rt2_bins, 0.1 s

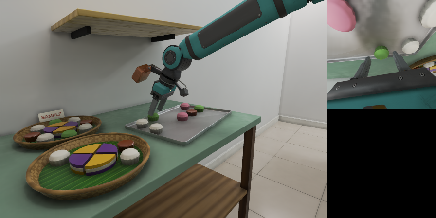R 744 235 47, 41 19 -89, -43 90 0, 63. Camera 144 638 241, 78 -57 -25, -60 -80 -4

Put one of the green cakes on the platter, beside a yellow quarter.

0 130 129 124 128 128 128 110
